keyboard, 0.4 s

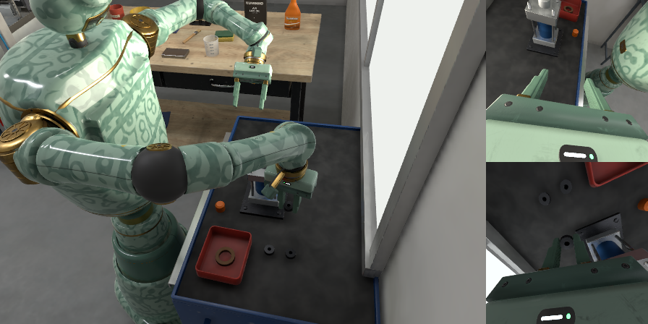R 77 699 540, 0 100 0, -91 0 41, 25. L -16 643 887, -18 64 -75, -97 -1 22, 70. Base. Camera 795, -4 71 70, 100 5 0

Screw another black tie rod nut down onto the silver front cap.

R> a30 r82 w59 q45 x10
